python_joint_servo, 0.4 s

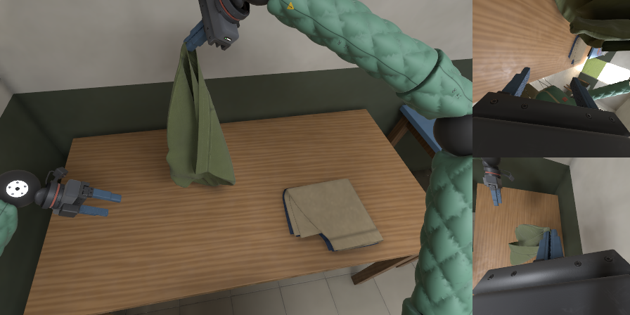R joints 132 18 -91 75 -53 66 -41, 767 159 611, 31 64 -71, 88 8 46, 2. L joints 135 85 -118 112 143 -80 29, 587 437 250, 0 -76 -65, 0 -65 76, 80. Torso joints 466. Base. Camera 205 163 913, 59 -13 -79, -17 -98 3
right.servo_j([2.297, 0.318, -1.583, 1.308, -0.921, 1.144, -0.724])
right.gripper.move(0.002)
left.servo_j([2.360, 1.490, -2.057, 1.958, 2.497, -1.393, 0.502])
left.gripper.move(0.080)
torso.move(0.466)
base.move(0.000, 0.000, 0.000)

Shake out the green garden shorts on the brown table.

right.servo_j([2.276, 0.322, -1.591, 1.329, -0.937, 1.111, -0.720])
right.gripper.move(0.000)
left.servo_j([2.356, 1.487, -2.060, 1.955, 2.498, -1.392, 0.499])
torso.move(0.467)
